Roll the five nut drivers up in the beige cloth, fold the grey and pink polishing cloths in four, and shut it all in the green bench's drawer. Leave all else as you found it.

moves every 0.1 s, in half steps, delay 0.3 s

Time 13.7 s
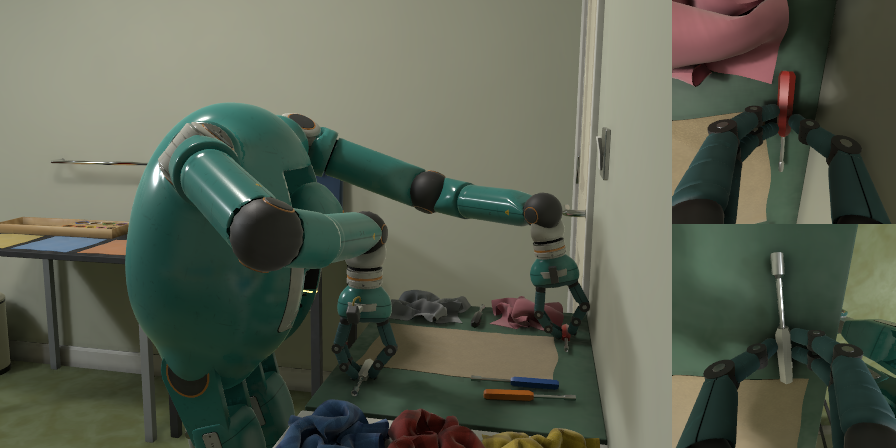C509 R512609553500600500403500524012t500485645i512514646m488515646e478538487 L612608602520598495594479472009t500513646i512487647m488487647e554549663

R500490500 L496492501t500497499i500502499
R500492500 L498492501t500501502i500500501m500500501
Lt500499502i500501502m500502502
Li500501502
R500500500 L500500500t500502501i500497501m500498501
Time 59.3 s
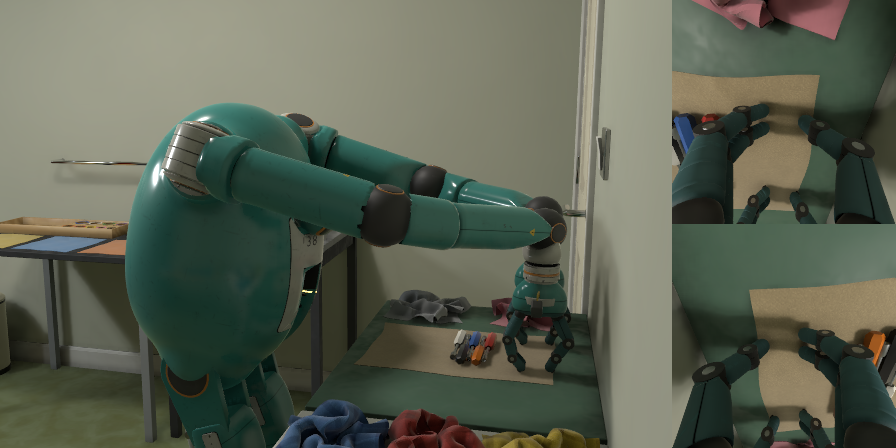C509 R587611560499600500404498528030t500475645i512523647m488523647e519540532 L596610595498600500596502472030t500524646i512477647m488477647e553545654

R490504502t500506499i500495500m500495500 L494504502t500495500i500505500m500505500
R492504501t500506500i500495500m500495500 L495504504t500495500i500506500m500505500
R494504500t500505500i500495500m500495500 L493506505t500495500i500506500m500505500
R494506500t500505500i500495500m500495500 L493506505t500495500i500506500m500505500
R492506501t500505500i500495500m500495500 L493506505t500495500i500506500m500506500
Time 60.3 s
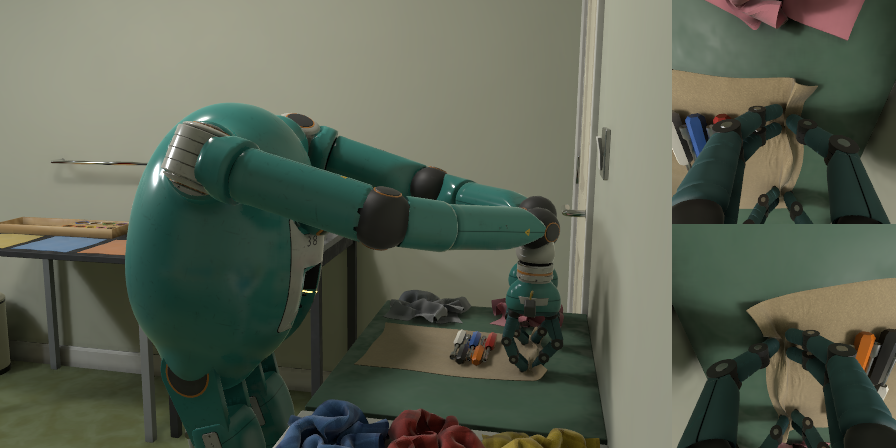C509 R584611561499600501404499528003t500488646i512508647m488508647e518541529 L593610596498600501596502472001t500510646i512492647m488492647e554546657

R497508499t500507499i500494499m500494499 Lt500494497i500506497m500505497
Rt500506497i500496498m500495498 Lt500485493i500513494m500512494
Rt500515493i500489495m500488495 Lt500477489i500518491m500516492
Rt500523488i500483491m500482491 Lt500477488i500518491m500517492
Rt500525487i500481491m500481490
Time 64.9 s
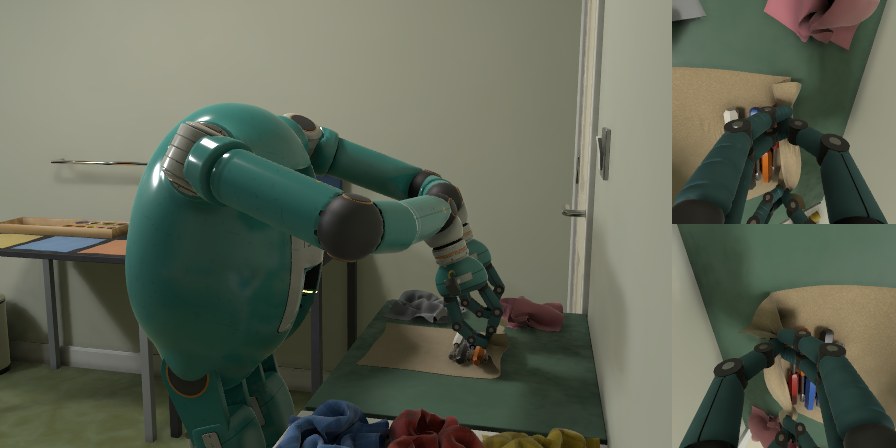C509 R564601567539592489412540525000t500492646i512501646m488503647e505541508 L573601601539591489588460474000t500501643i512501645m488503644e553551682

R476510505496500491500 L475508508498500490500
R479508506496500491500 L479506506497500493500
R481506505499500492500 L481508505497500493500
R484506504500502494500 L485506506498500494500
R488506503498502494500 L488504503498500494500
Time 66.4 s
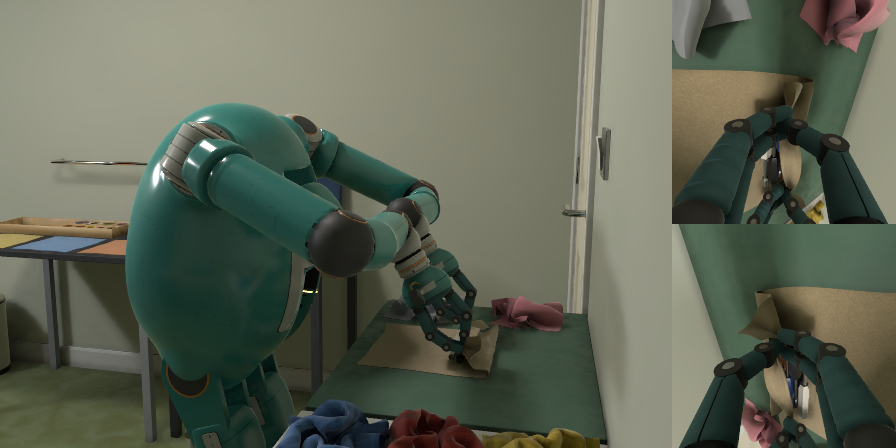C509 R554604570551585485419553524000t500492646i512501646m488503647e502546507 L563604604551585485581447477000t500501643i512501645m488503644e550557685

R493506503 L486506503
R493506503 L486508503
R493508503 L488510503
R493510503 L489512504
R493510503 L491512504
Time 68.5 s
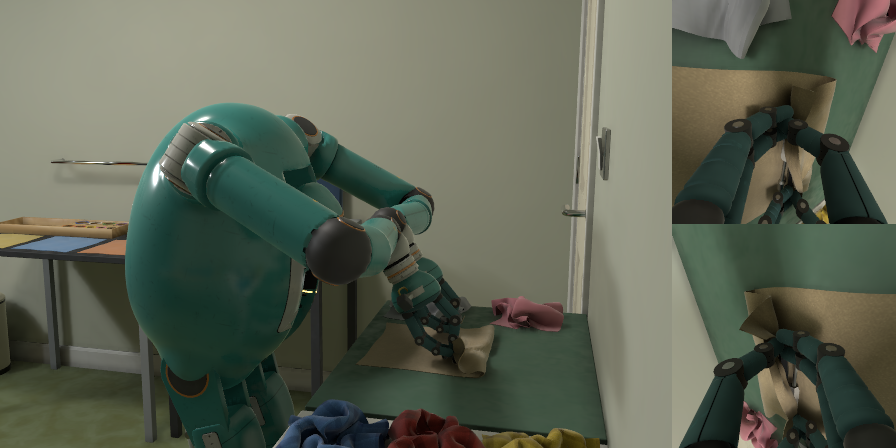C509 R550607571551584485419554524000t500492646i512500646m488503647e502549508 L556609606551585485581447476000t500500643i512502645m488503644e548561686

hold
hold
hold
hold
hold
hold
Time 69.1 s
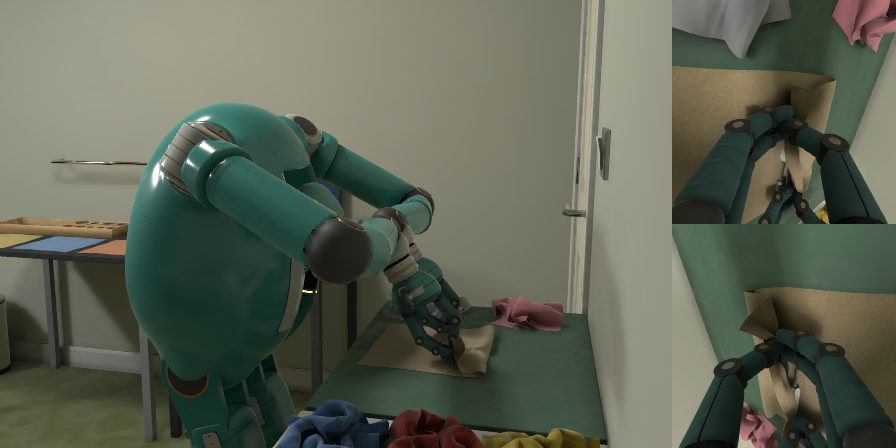C509 R550607571551584485419554524000t500492646i512500646m488503647e502549508 L556609606551585485581447476000t500500643i512502645m488503644e548561686

hold
hold
hold
hold
hold
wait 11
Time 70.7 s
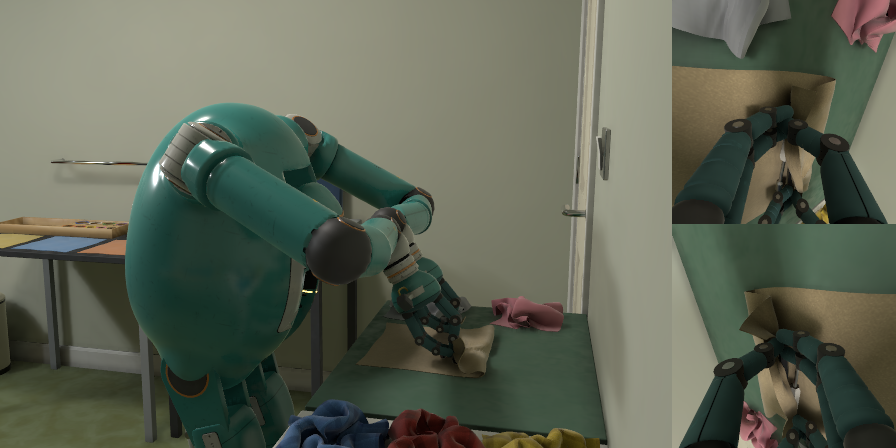C509 R550607571551584485419554524000t500492646i512500646m488503647e502549508 L556609606551585485581447477000t500500643i512502645m488503644e548561686

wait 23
R500506500 L500500500e507490497
R498502501 L498500501e511482496
R496498501 L498500501e509482496
R494496502 L496498501e507484497
R491498504 L494498502
R489500504i500490494 L494500502
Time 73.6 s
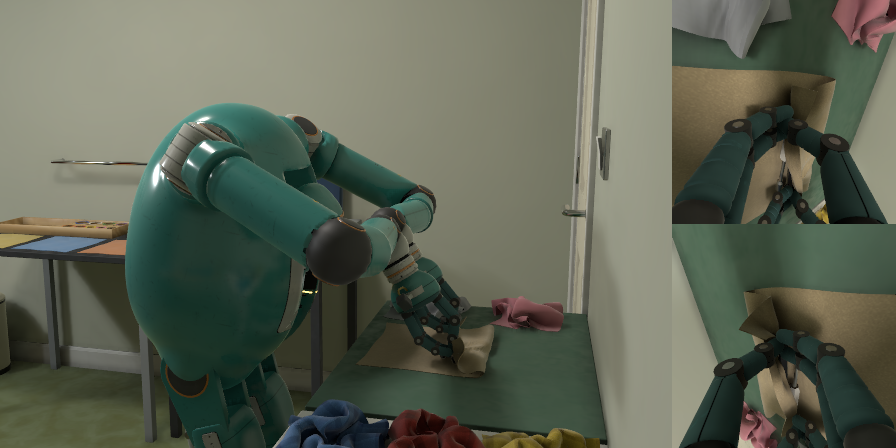C509 R549606571551585485419553524000t500492646i512500646m488503647e502549508 L556608606551585485581447477000t500500643i512502645m488503644e550558685

R487502505 L494502502
R487506505 L494502502
R489510504 L494504502
R490510502 L494504502
R492510501 L494504500
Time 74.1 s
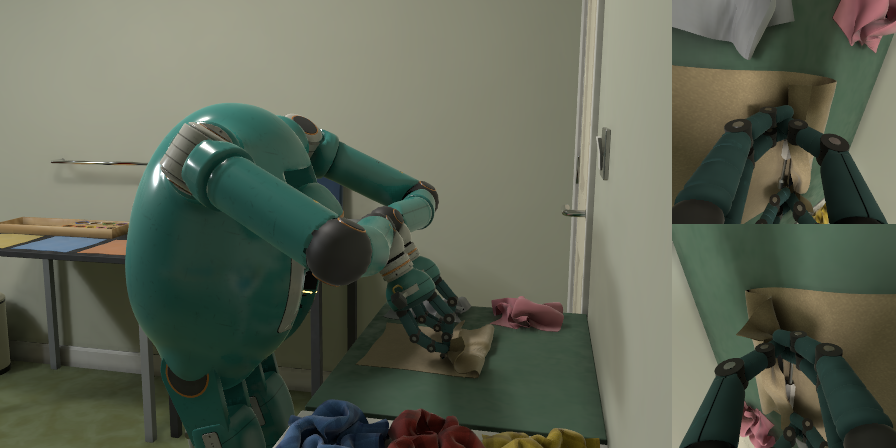C509 R547606572551585485419553524000t500493646i512496644m488503647e502550508 L555608607551585485581447477000t500500643i512502645m488503644e550557685

R494508500
R496508501498500501500 L498502501
hold
hold
hold
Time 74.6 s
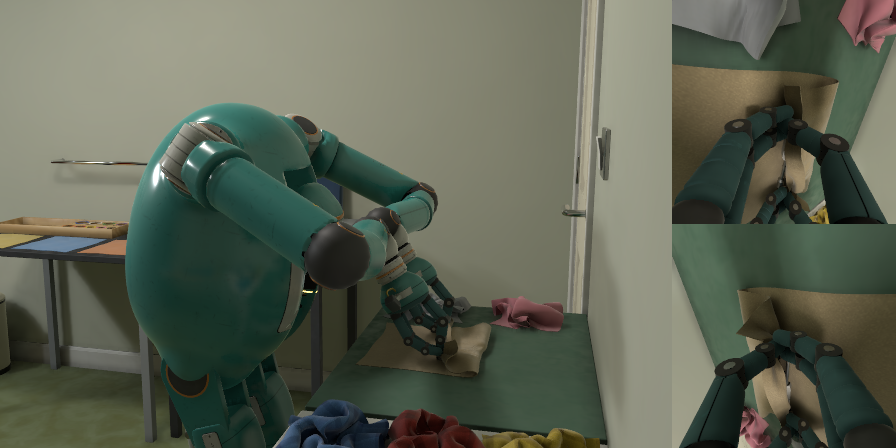C509 R545607573551585485419553524000t500493646i512496644m488502646e501551508 L554609607551585485581447476000t500500643i512502645m488503644e550558685

hold
hold
hold
hold
hold
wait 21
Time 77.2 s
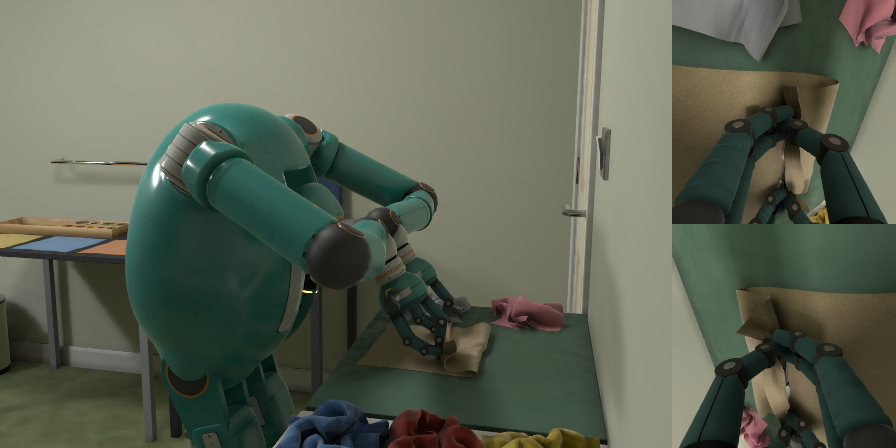C509 R545608573551585485419553524000t500493646i512496644m488502646e501551508 L554609607551585485581447477000t500500643i512502645m488503644e550558685

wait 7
R499504498t500520489i500491495m500486493 L500500500t500487492i500511494m500509495
Rt500509494i500502499m500496497 Lt500498497i500500498m500498499
R497502499t500494499i500516502m500511500 L500498500t500513502i500486501m500484502
R497500499t500486500i500520502m500518501 L498498501t500520503i500481501m500480502
R497498499t500484501i500524503m500520501 Lt500520504i500481502m500479503
Ri500514502m500519502 L498500501t500516503
R500498500t500496500 Lt500507501m500493501
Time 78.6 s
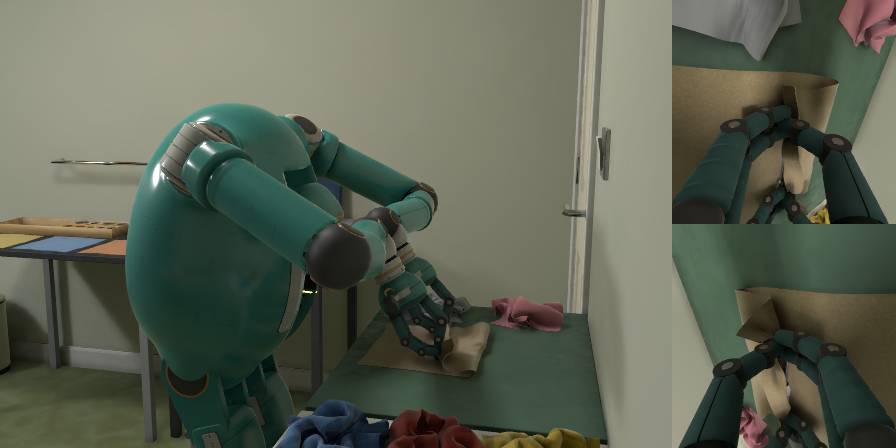C509 R544608573551585485419553524000t500489644i512507645m488506644e501551508 L553608607551585485581447476000t500506642i512494645m488496644e550558685

R500496500m500502500 L499498498t500502500i500497500
R498498501m500498500 Li500497500m500498500
hold
Rm500498500 Li500499500m500499500
hold
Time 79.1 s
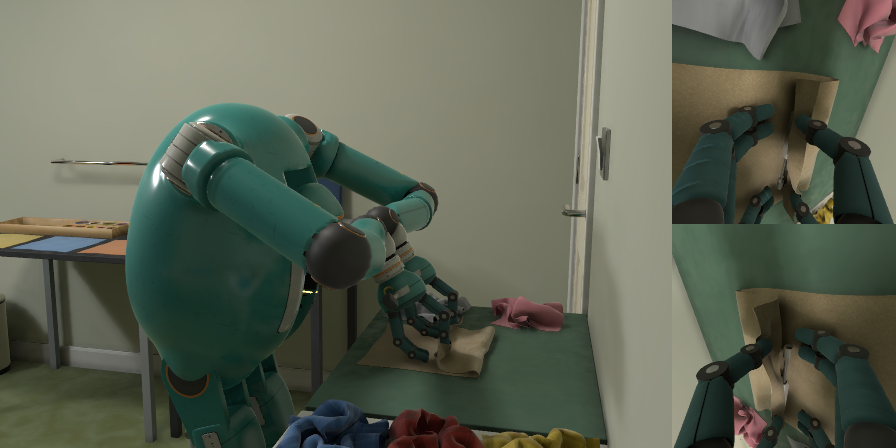C509 R544607573551585485419553524026t500478645i512520647m488522646e501551508 L553608607551585485581447476023t500521645i512481646m488481646e550558685

Rm500499500
hold
L498502501
L496502501
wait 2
L500502500i500499501
Lm500499501
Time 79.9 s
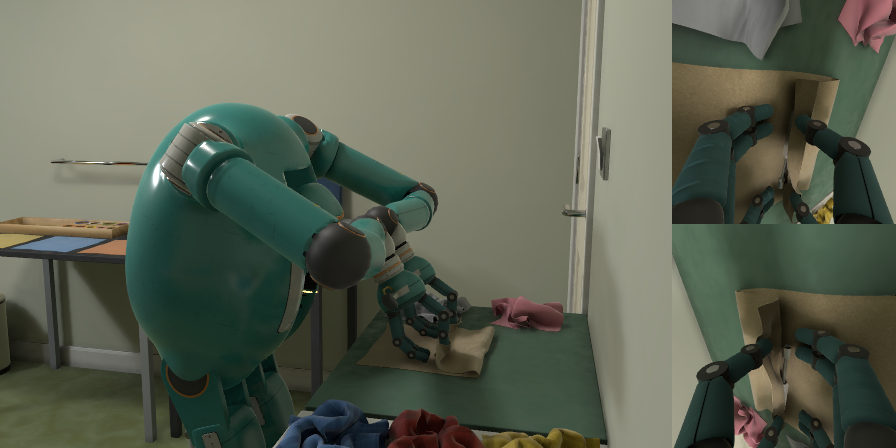C509 R543607573551585485419553524024t500478645i512520647m488520646e501551508 L553608607551585485581447477024t500521645i512480646m488480646e550558685

R500494500t500491500i500509499m500509500 L498496501t500509500i500489501m500489501
R498484501t500483500i500517499m500517500 L499486503t500517500i500478500m500478500e509480496
R496474501t500476500i500524500m500525500 L499474503t500524500i500466498m500466498e517464493
R494468500t500479500i500521500m500521500 L497466503t500521500i500469498m500471498e517462493
R497470499502500506500t500487500i500514500m500514500 L499468503502500506500i500486499m500487499e512470497
R506478498505500513500 L507478502505500513500i500499501m500499501e510476503
R511486496507500517500 L514484499505500517500i500505501m500504501
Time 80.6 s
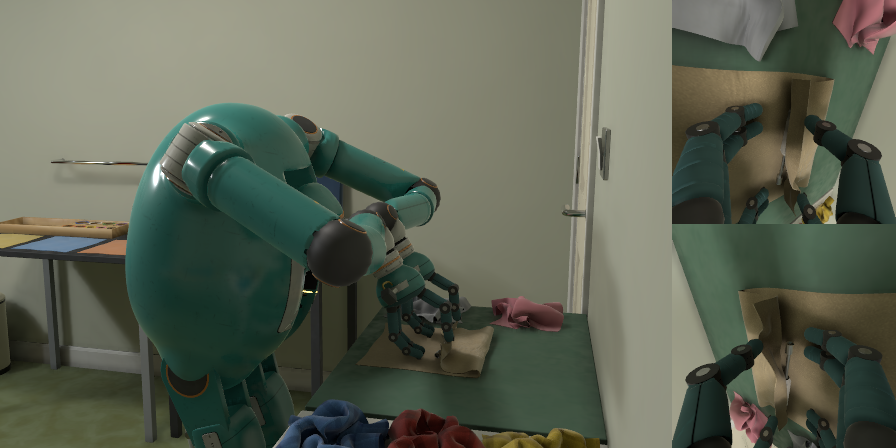C509 R543603573551585485419553524060t500460646i512538647m488538647e502548508 L552604607551585485581447477065t500539646i512457647m488457646e552552684

R513490495505500519500 L516490496505500519500
R515488494505500519500 L516488496505500519500
R515490494507498519500 L516490498505500519500
R512492493507498519500 L516490498505500519500
R512492493507500519500 L516490498505500519500
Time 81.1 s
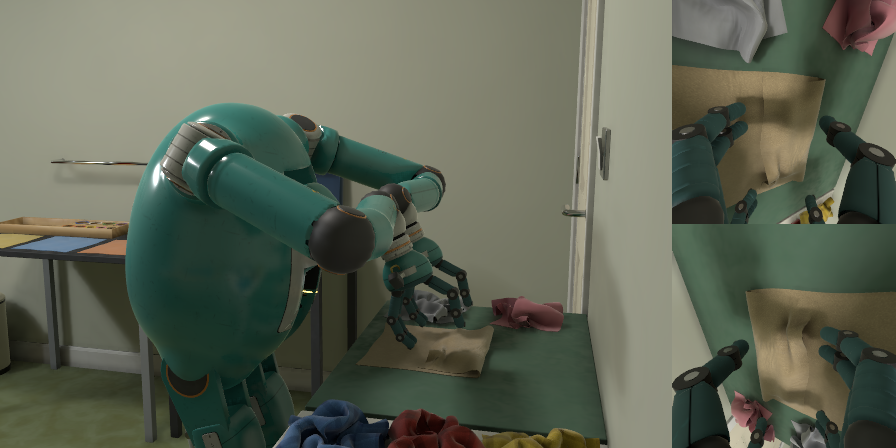C509 R545598572539591488412541526079t500451646i512547646m488548647e503543506 L555599607539591489588459474081t500549646i512451647m488451647e554547685

R515490494505500519500 L516490498505500519500
R515492494505500519500 L516492498505500519500
R513492495507500519500 L516492496507500517500
R511494496507500517500 L514492497506500515500
R509494496503500514500 L512492497505500513500
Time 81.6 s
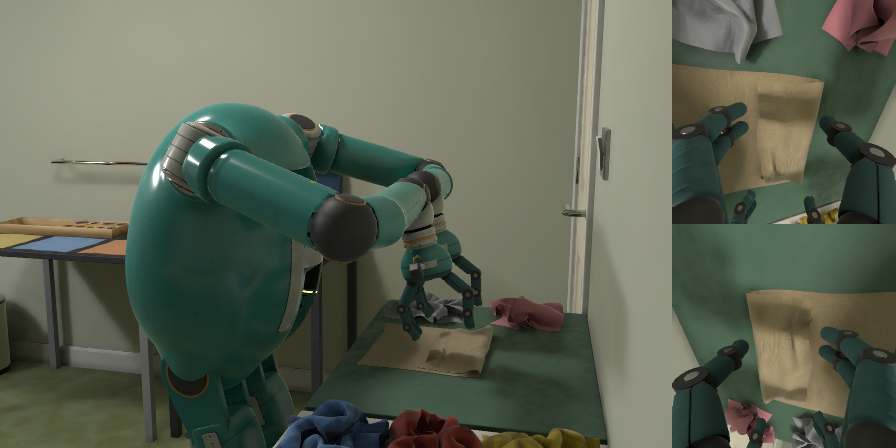C509 R548596570522597494406523527079t500451646i512548646m488548647e504539506 L558596607522597494594477473080t500549646i512451647m488452647e556543684

R507496497502500510500 L508494499503500512500
R506496498502500506500 L506498498501500508500
L502500499
hold
hold
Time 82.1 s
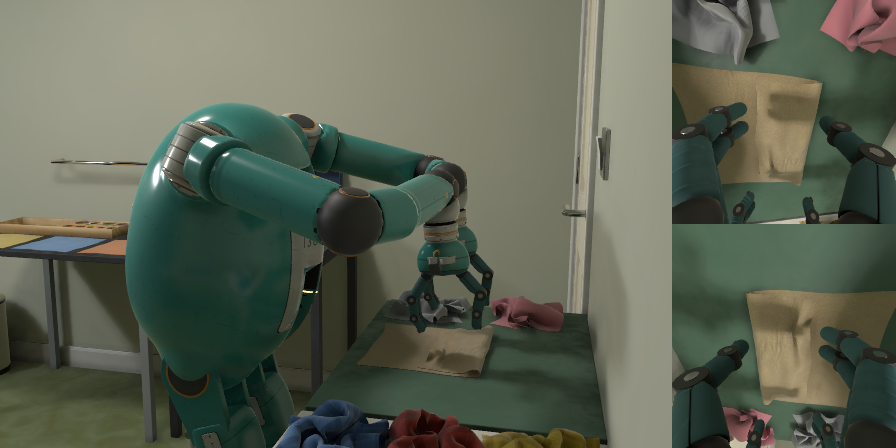C509 R551594569509600498404509528079t500451646i512548646m488548647e506538507 L561595606509600498596491472080t500549646i512451647m488452647e556542682

hold
R506506504503500503500t500494500i500506500m500506500 L502506495501500502500t500506500i500495500m500494500
R511512506504500505500 L506510487500500504500
R515518511506500504500 L507516480496500506500i500495500m500495500
R519520516509500505500 L508518477497500508500
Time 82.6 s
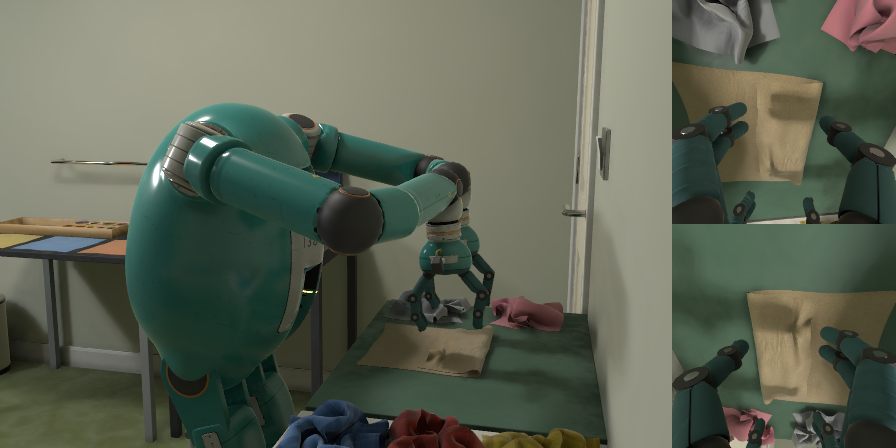C509 R551594569509600498404509527079t500451646i512548646m488548647e506538507 L561595606508600498596492472080t500549646i512451647m488452647e556542681

R522522517509500505500t500499500 L508520476497500508500
R523522515507500506500i500501500m500501500 L508522476495502509500
R518526512506500504500 L505526481
R512530508 L505528485498500505500
R506532504503500501500 L503530490
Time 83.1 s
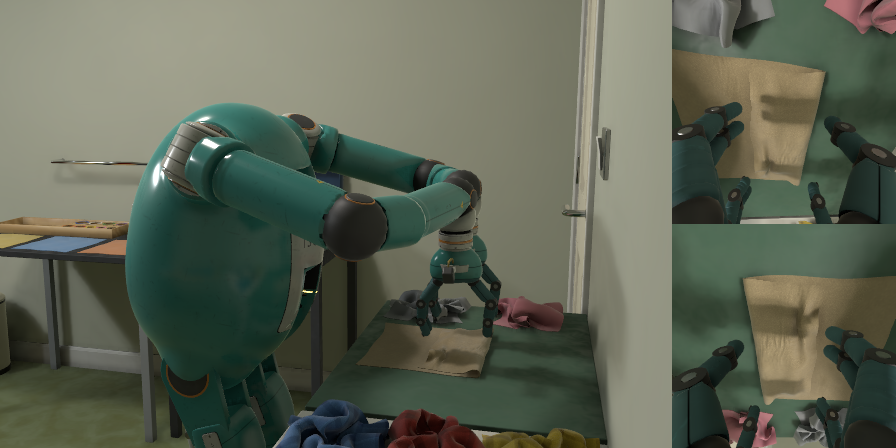C509 R555599573504600504404503528090t500446646i512553647m488553647e507541511 L563599601502600496596497472091t500555646i512446647m488446647e556544678

R503534501 L500532496
R503528501 L502528499
R503520501 L502520499
R501512502 L500510500
L500504500
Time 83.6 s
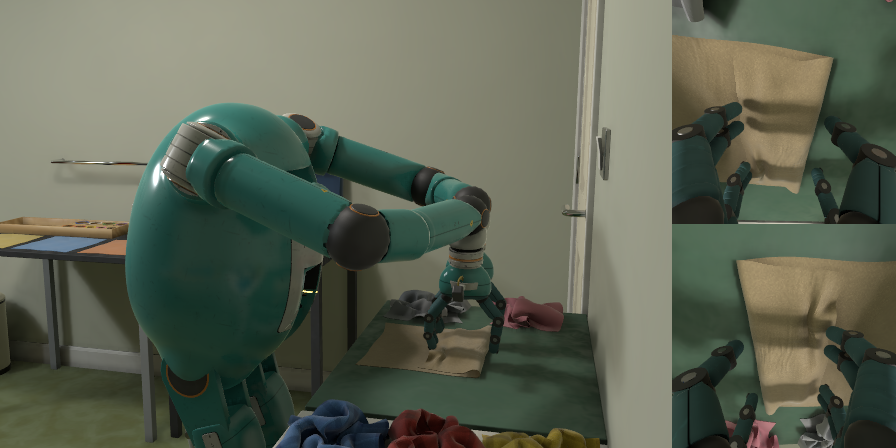C509 R558608575501600507404499528091t500445646i512554647m488554647e508546514 L564608597498600494596500472091t500555646i512446647m488446647e554549675

hold
hold
Rt500505500i500496500m500496500 Lt500494500i500504500m500504500
Rt500512500i500488500m500488500 Lt500487500i500512500m500512500
Ri500488500 Lm500512500
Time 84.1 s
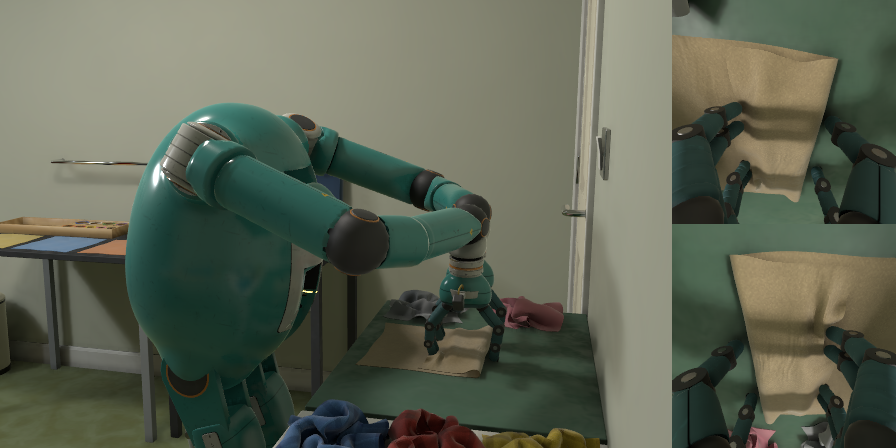C509 R558610575501600507404499528091t500445646i512554647m488554647e508547515 L564609597498600494596500472091t500555646i512446647m488446647e554549675

Rt500508500i500488500m500488500 Li500512500m500512500
Rt500504500i500488500m500488500 Lt500496500i500512500m500512500
Rt500503500i500488500m500488500 Lt500496500i500512500m500512500
Rt500505500i500488500m500488500 Lt500506500i500512500m500512500
Rt500511500i500488500m500488500 Lt500498500i500503500m500503500
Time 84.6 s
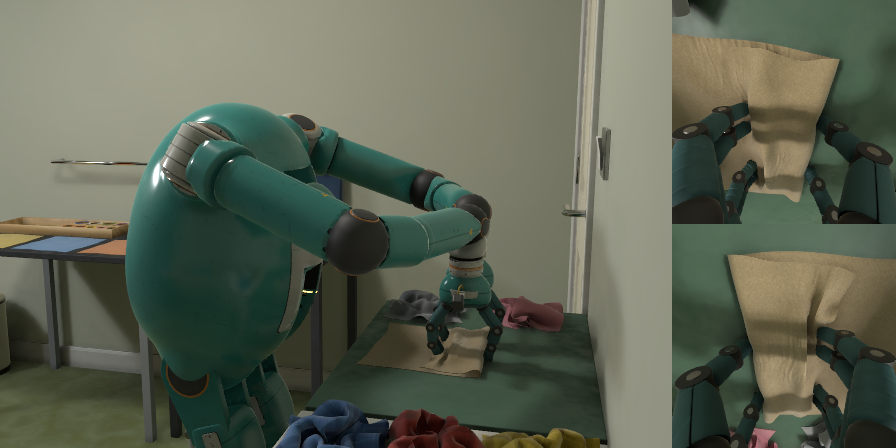C509 R558610575501600507404499528067t500457646i512542647m488541647e508547515 L564609597498600494596500472071t500545646i512456647m488457647e554549675

Rt500512500i500488500m500488500 Lt500489499i500506499m500506499
Rt500512500i500488500m500493500 Lt500480498i500510498m500509498
Rt500513500i500494500m500494500 Lt500480497i500512498m500512498
Rt500512500i500494500m500496500 Lt500483497i500514498m500514498
Rt500505499i500495499m500496499 Lt500485497i500514498m500513498
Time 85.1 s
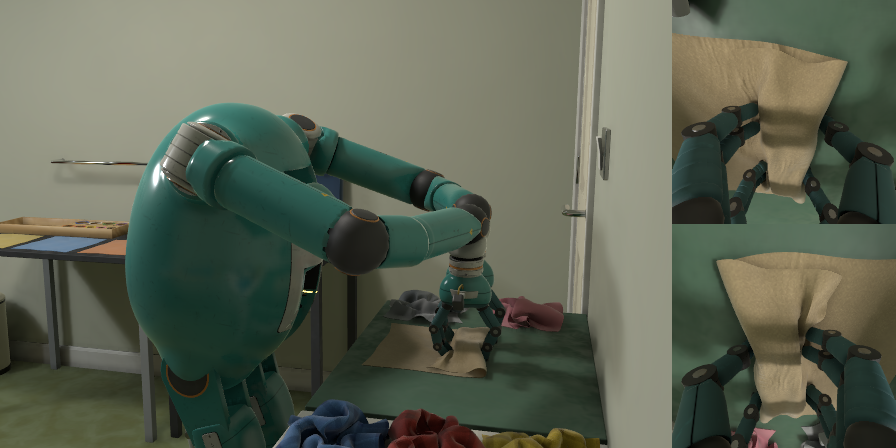C509 R558610575501600507404499528042t500467646i512527647m488525647e508547515 L564609598498600494596500472059t500542646i512465647m488466647e554549675

Rt500510496i500488497m500489497 Lt500486497i500513497m500513497
Rt500515494i500483495m500485495 Lt500489498i500511498m500512498
Rt500516494i500483495m500484495 Li500511498
Lt500491498i500510498m500510498
Rt500506499i500494499m500493499 Lt500492498i500509498m500509498
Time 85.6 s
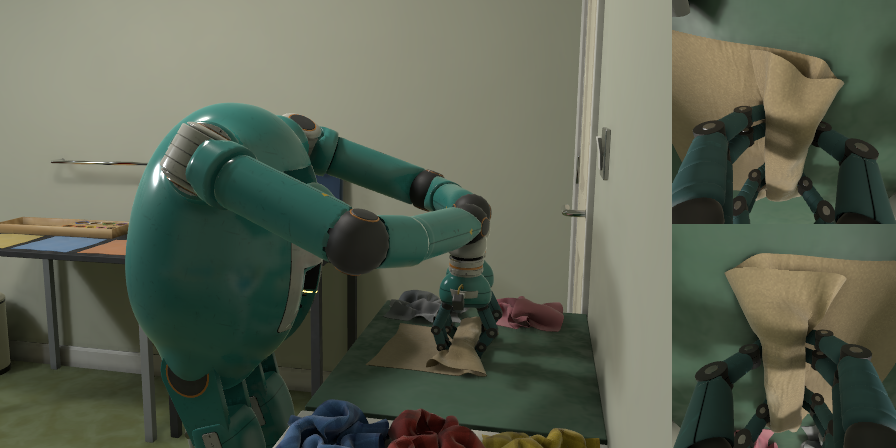C509 R558610575501600507404499528024t500478645i512520646m488518646e508547515 L564609598498600494596500472028t500524643i512479645m488479645e554549675

Rt500503500i500497500m500496500 Lt500491498i500509498m500509498
Rt500501500i500498500m500497500 Li500510498m500509498
Rt500501500i500499500 Lt500490497m500510497
Rt500500501m500498500 Li500511497m500511497
Rt500499501i500500501m500499500
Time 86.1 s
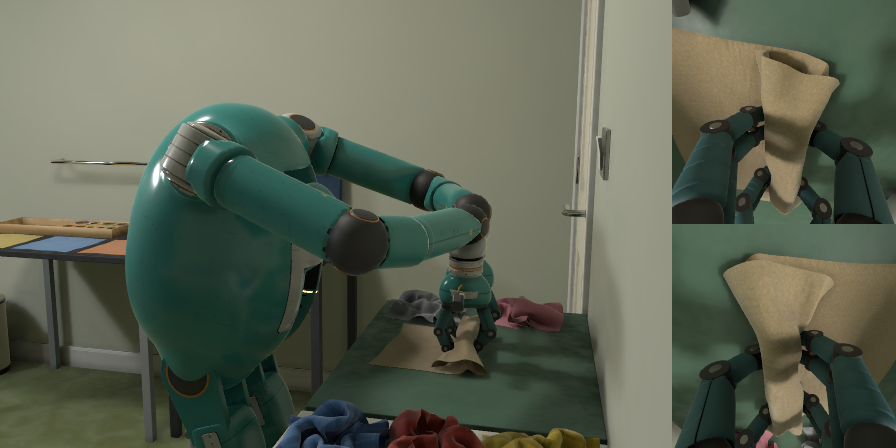C509 R558610575501600507404499528011t500484644i512512645m488512646e508547515 L564609597498600493596500472017t500519643i512484645m488484645e554549675

Lt500490497i500510497m500510497
Lt500491497m500509497
Lt500492498i500509497
Lt500493499i500508498m500508498
Lt500494499i500507498m500507498
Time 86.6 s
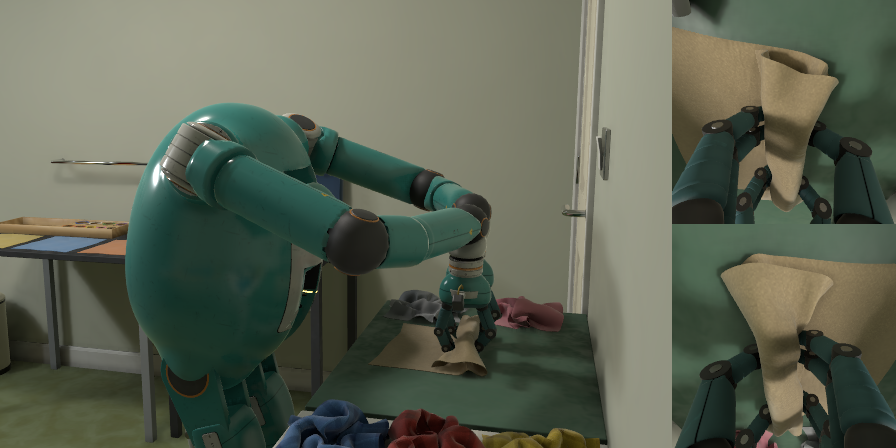C509 R558610575501600507404499528013t500482645i512512646m488512646e508547515 L564609597498600493596500472017t500519643i512484646m488485646e554549675

Lt500495499
Lt500496499i500506498m500506498
Lt500498500i500504499m500504499
Rt500499500i500501500 Lt500499500i500503499m500503499
Lt500500501i500502500m500502500
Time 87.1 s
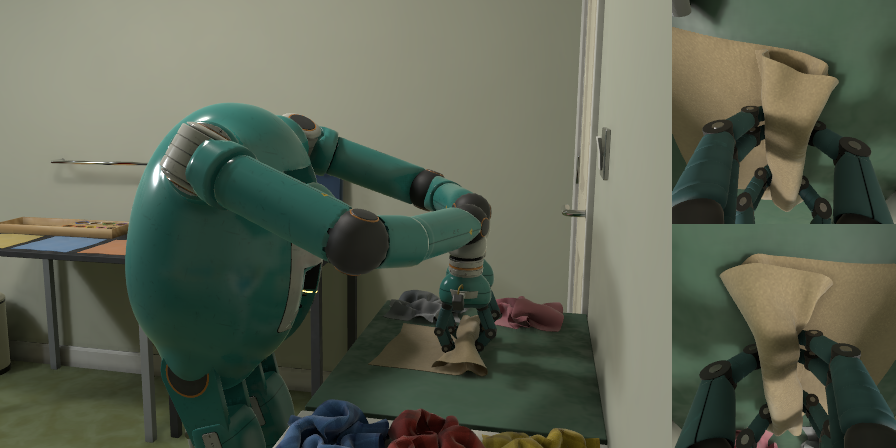C509 R558610575501600507404499528013t500482645i512512646m488512646e508547515 L564609597498600493596500472017t500519644i512484646m488485646e554549675

hold
Lt500501500i500501500m500501500
hold
hold
Lt500499500
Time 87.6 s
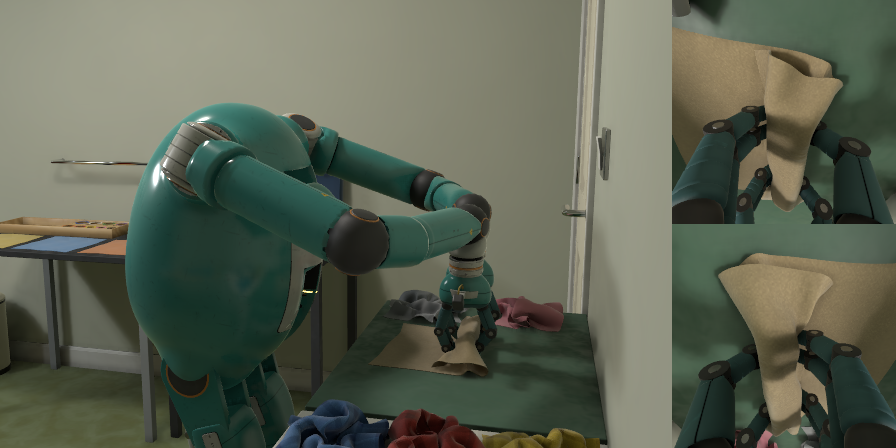C509 R558610575501600507404499528014t500480645i512513646m488511646e508547515 L564609597498600493596500472019t500521645i512484646m488485646e554549675

hold
hold
hold
Li500501500
hold
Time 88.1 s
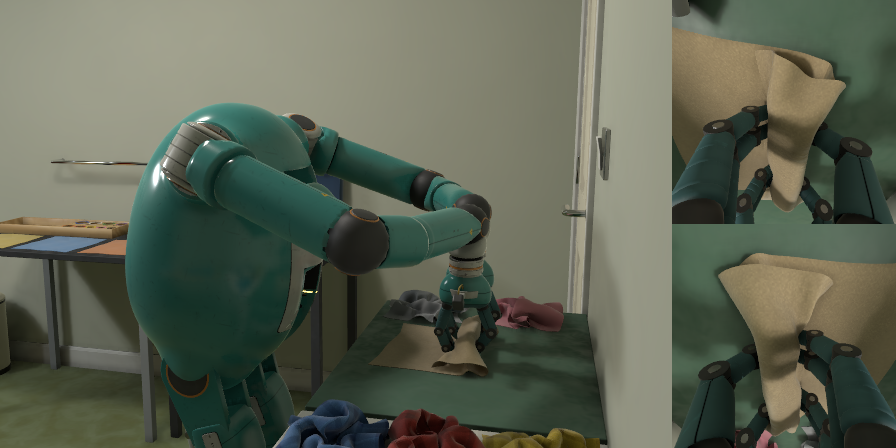C509 R558610575501600507404499528014t500480645i512513646m488511646e508547515 L564609597498600494596500472020t500522645i512484646m488485646e554549675

hold
hold
Lt500499500
hold
hold
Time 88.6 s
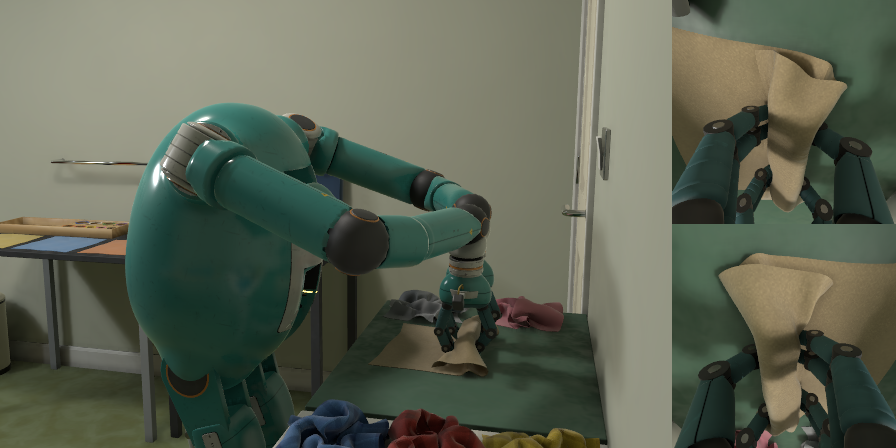C509 R558610575501600507404499528014t500480645i512513646m488511646e508547515 L564609597498600494596500472020t500522645i512484646m488485646e554549675

Rt500501500
Rt500504499i500497499m500497499 Lt500496499i500503499m500504499
Rt500507498i500495499m500495499 Lt500492497i500506498m500506498
Rt500508497i500494498m500494498 Lt500491497i500507498m500507498
hold
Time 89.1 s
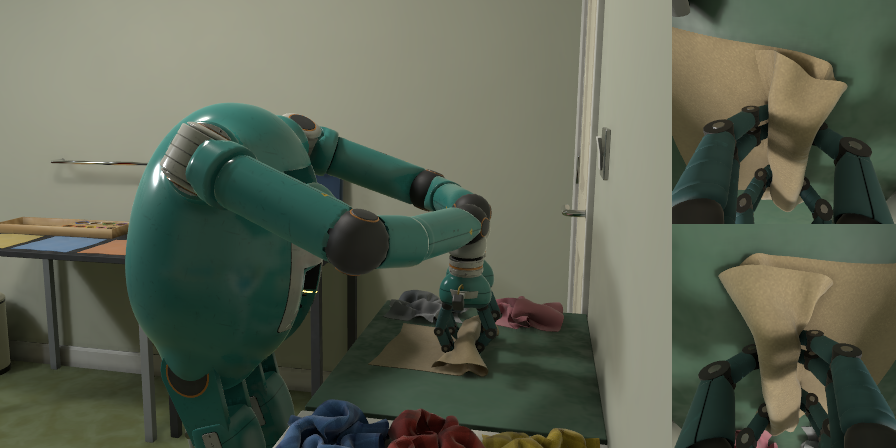C509 R558610575501600507404499528013t500481645i512513646m488511646e508547515 L564609597498600494596500472020t500522645i512485646m488485646e554549675

Rt500507498
hold
hold
Rm500494498
hold
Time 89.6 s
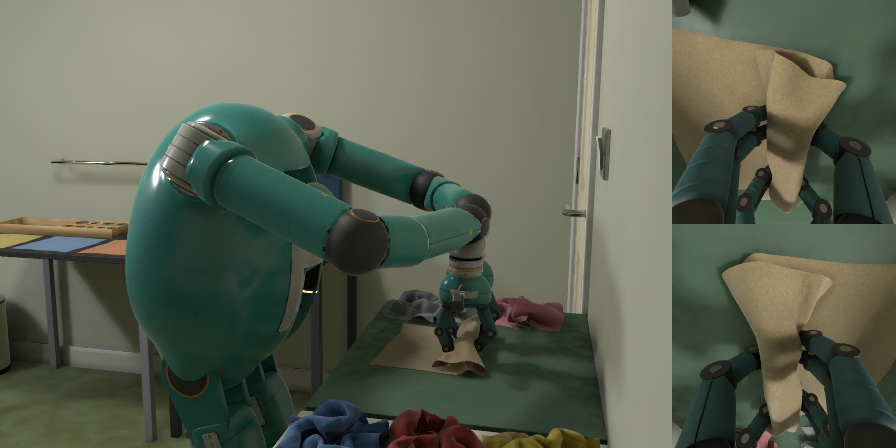C509 R558610575501600507404499528010t500483644i512511646m488511646e508547515 L564609597498600494596500472018t500521645i512485646m488486646e554549675

R500500500499500498500i500495499 L500502500499500498500
R500500500499500496500 L500500500499500496500
R499498498499500496500 L500500500498500494500
R499498498498500494500t500507498 L500500500498500494500
R500498500497500493500i500495498 L500498500499500492500
R500498500498500490500 L500498500499500492500
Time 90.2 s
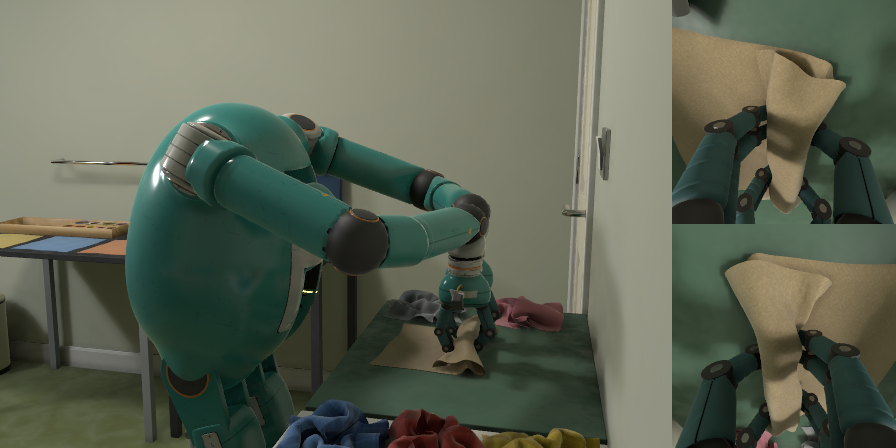C509 R558610575503600506404501528010t500483645i512511646m488511646e508547514 L564609597500600493596498472018t500521645i512485646m488486646e554549675

R500498500498500490500i500494498m500493498 L500496500496500491500
R500498500496500489500 L498496501496500489500
R500496500496500489500 L498498501496500489500
R500496500496500489500 L500498500496500489500
R500496500497500488500t500506498i500495498 L500496500497500488500
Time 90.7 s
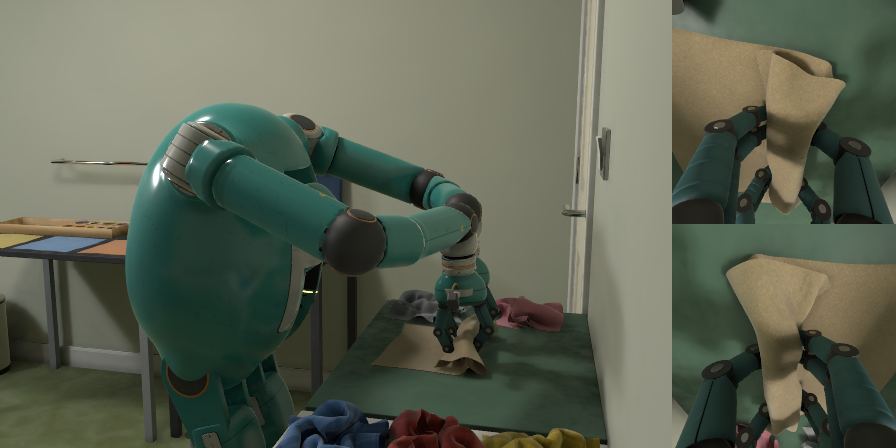C509 R558609575511599504404509528009t500484645i512511646m488510646e507547513 L564608597508599491596490472018t500521645i512485646m488486646e554549677

R500496500497500488500t500505499i500496499m500495498 L498496501497500488500
R497498499496500489500t500504499 L497496499496500489500
R498498501496500489500i500497499 L500498500496500491500
R500498500496500491500t500503499m500496498 L500496500498500490500
R500496500498502490500t500502500i500498500m500497499 L498496501497500488500
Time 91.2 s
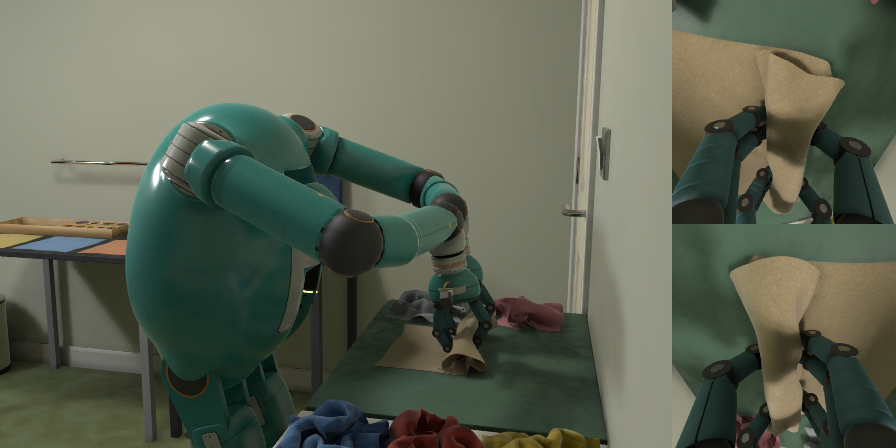C509 R558608575522598501406521527009t500484645i512511646m488510647e505547511 L564608597519597488594479473018t500521645i512485646m488486646e554550679

R499496498497502488500t500501500 L497496499496500489500
R500496500496500489500i500499500 L498496501496500489500
R500498500496500489500m500497499 L500498500496500489500
R498498501496500489500 L500498500496500491500
R498498501496500491500t500501500 L500498500496500491500
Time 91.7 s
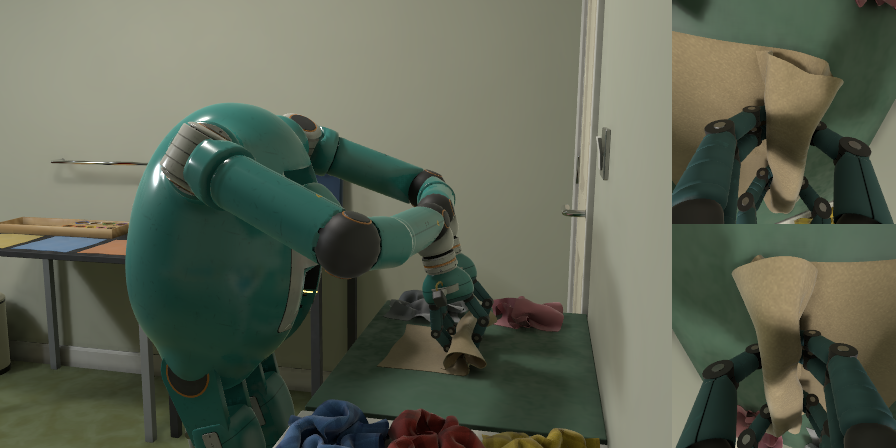C509 R558607575532595498409531527010t500484645i512511647m488511647e505547510 L564607597528595484591468473018t500520645i512485646m488486646e554550681

R500498500499500492500 L498498501499500492500
R500498500500500494500 L498498501500500494500
R499498498498500494500 L500498500498500494500
L500498500499500496500
R500500500499500498500
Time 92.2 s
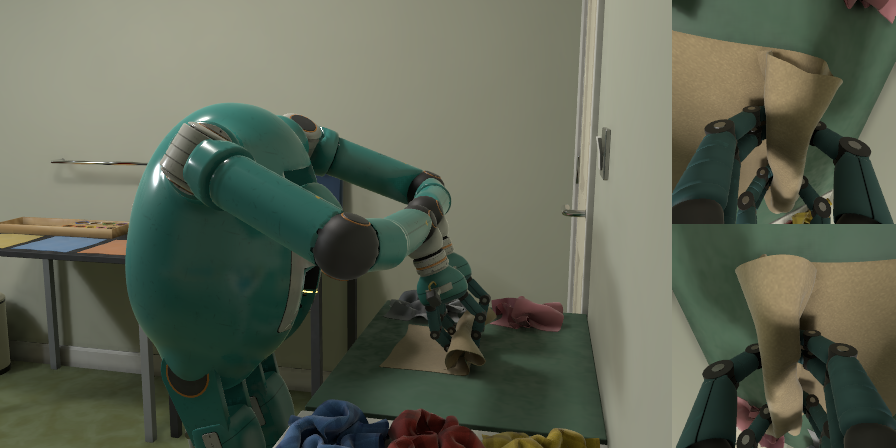C509 R558606575540591496412540526010t500483646i512511647m488511647e504548509 L564606597536591482588460474017t500520645i512485646m488486646e553551681

hold
hold
hold
R500500500499500498500 L500500500499500496500
R502500499499500496500 L502500499498500494500
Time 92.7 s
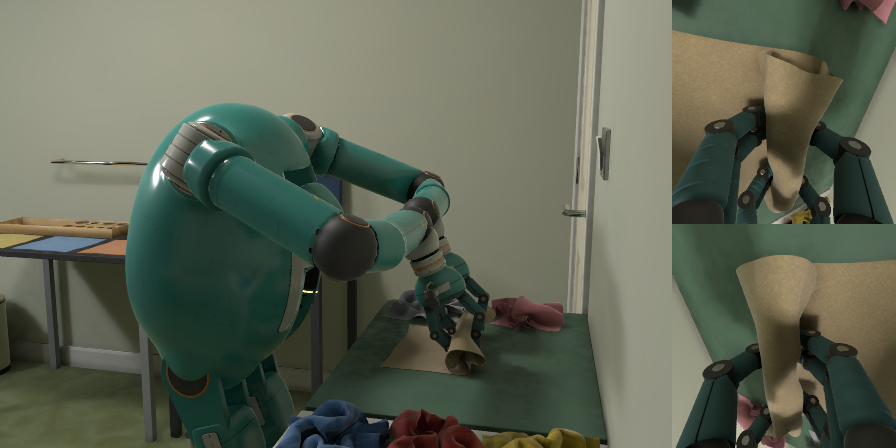C509 R559606575543590495413542526010t500483646i512511647m488511647e504548509 L564606597538590482587458475017t500520645i512485646m488486646e553551681

R502498499498500494500 L503498501498500494500
R504498499497500493500 L504496500497500493500
R504498499496500491500 L504498499498500490500
R504498499497500488500 L504498499497500488500
R504498499497500488500 L504496499496500489500
